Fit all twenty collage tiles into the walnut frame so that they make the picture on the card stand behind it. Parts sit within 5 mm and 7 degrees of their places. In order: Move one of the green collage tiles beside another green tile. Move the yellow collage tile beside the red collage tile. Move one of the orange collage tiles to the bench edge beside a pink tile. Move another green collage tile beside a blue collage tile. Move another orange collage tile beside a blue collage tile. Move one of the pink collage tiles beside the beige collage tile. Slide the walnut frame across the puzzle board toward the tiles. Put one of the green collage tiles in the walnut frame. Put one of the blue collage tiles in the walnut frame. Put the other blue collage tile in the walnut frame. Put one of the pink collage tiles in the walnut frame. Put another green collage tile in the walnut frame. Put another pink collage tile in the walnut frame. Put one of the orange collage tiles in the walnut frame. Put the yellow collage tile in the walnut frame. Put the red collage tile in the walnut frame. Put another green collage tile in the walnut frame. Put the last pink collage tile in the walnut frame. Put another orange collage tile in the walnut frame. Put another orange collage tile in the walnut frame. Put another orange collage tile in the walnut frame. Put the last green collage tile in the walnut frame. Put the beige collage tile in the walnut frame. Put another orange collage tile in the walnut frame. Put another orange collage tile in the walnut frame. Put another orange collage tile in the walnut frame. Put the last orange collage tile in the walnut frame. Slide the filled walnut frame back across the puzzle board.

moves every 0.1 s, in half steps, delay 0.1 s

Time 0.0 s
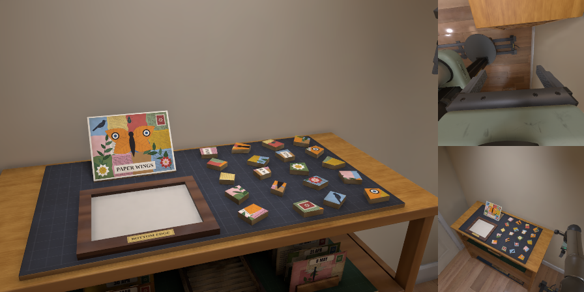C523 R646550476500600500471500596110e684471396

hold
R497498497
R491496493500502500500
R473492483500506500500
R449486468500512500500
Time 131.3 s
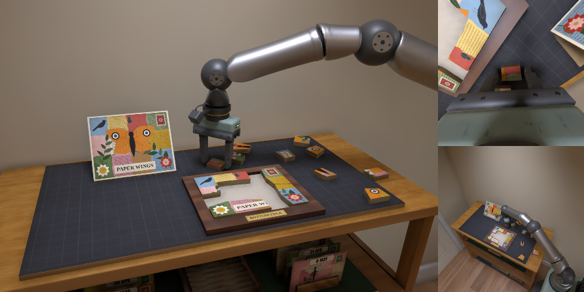C523 R499607468500600501412499547058e588528463

hold
R500500500500500500483
hold
hold
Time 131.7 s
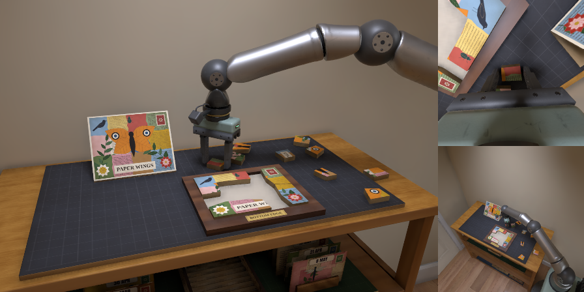C523 R499607468500600501412499547043e588528463

hold
hold
R500500500500500500497
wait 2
R500492500
R499484498
R505468496500506500500
R513458490500516500500
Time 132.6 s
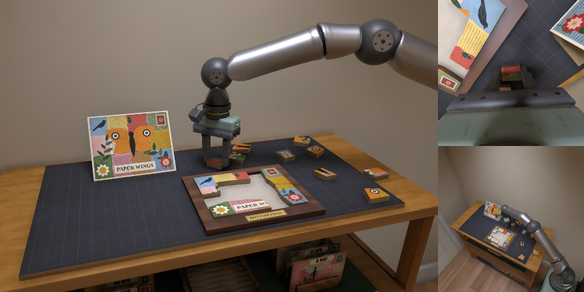C523 R500604468500600501412499548043e588526462

R536464471500538500500
R558480453500562500500
R574492440500578500500
R580500439499586498500
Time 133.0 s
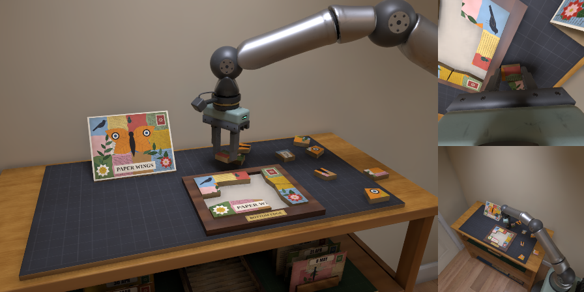C523 R509598460499600501435499576043e597510456

R569506448499574498500
R549510463500554500500
R526510480500528500500
R509506492499510498500
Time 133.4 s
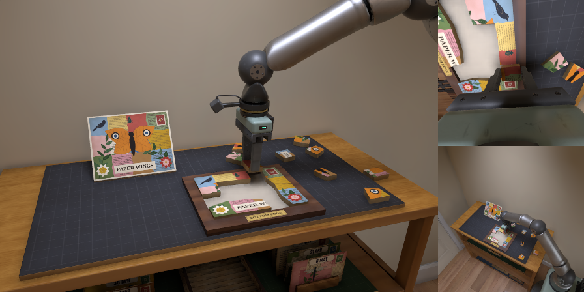C523 R522600450500600500478499598043e604501450

hold
hold
hold
hold
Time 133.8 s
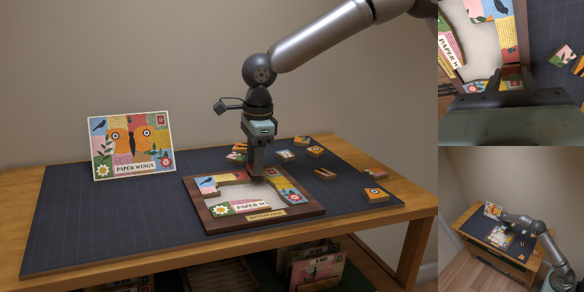C523 R523600449500600500480500598043e603501450

R500504500
R500508500
R501510502
R501508502
R500506500
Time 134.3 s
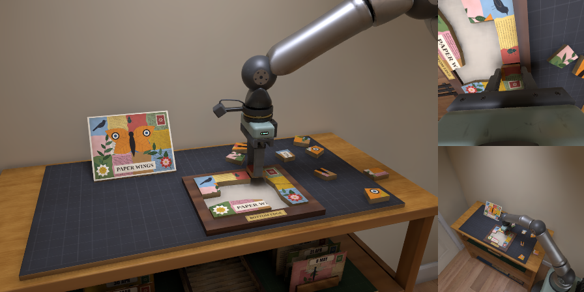C523 R523602450501600500480500598043e603502450

R499506498
hold
R500500500
hold
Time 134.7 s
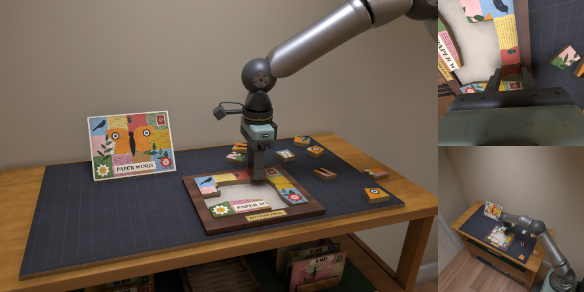C523 R523603449501600500480500598043e602502450

hold
R499508503500498500500e498502510
R500514504
R500512504
R501506502
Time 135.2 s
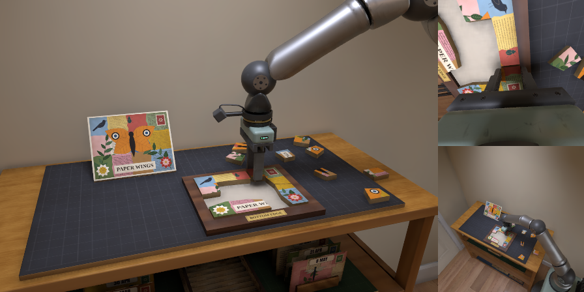C523 R523605450500600500479500598043e602503451

R501504502
R500502500500500500506
hold
R500500500
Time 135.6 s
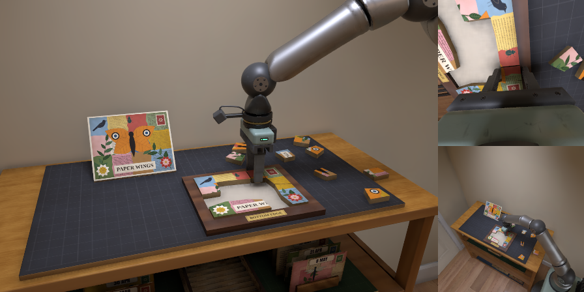C523 R523605450500600500479500598049e602503451

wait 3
R500496500
R501490502
R507478506500504500500
R515470513500510500509
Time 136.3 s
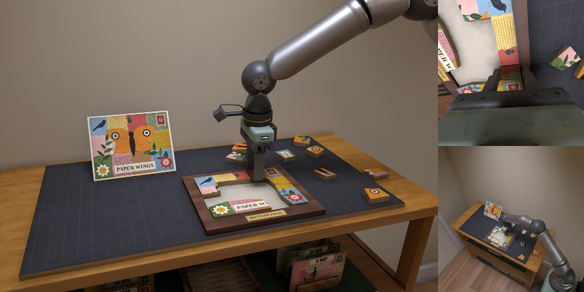C523 R523603451501600500480500598049e603502451

R535472531500524500500
R554482549500540500500
R568490562500550500500
R578498569500556500500
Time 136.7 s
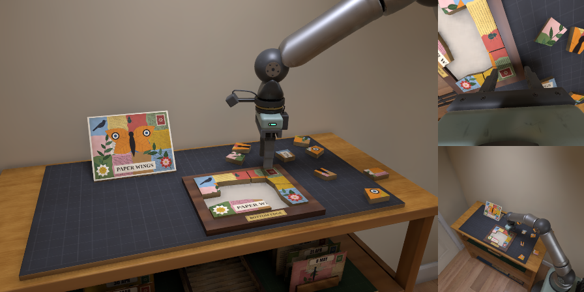C523 R534598460500600500507500600058e611493453

R581500572500558500500
R581500572500558500500
R579500572501558497500
R579500572501558497500
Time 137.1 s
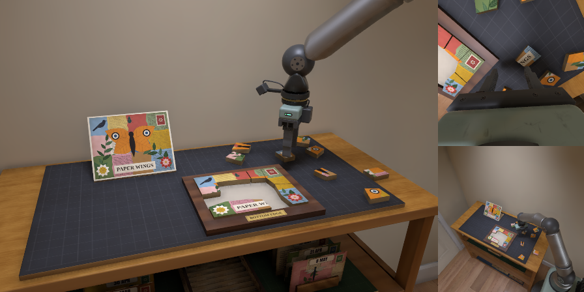C523 R552599476500600500550500587058e621486456

R578502569500556500500
R574504564500552500500
R557508551500540500500
R539510535502528499500
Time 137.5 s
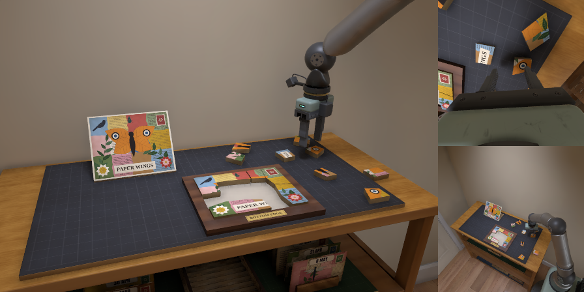C523 R567600490500600500579500562058e628482458

R519510518501516497500
R505506507
R500502500500500500500
R500500500
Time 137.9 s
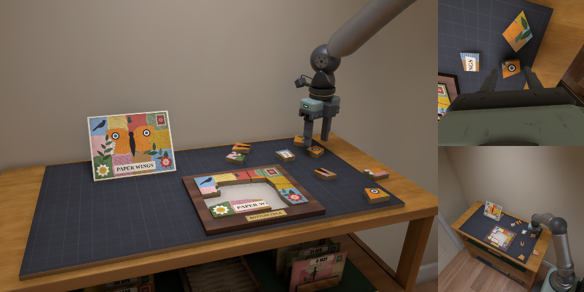C523 R570601492501600500583500556058e628482459

hold
hold
R500504500
R500510500
R500518500
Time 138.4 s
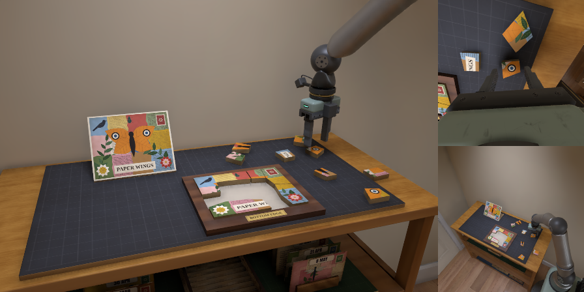C523 R570602492500600500583500556058e627482459

R500524500
R500520500
R500514500
hold
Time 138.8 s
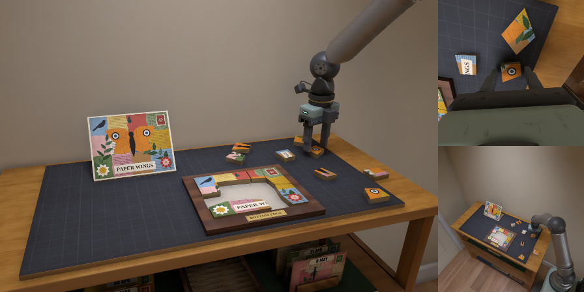C523 R570606492500600500583500556058e625484460

hold
R500500500500500500483
hold
hold
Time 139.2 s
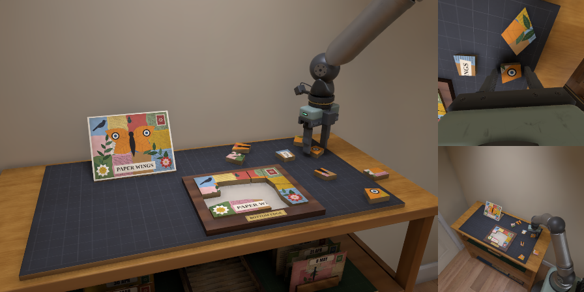C523 R570607492500600500583500556044e625484460

hold
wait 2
R500492500
R500484500
R497472497500498500500
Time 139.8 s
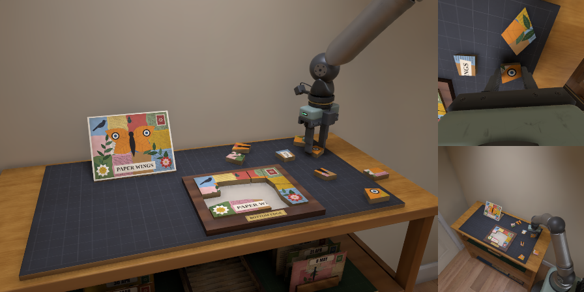C523 R570605492500600500583500556044e626483460

R490462491500494500500
R472464475500484500500
R452476455500474500500
R435490441500464500500
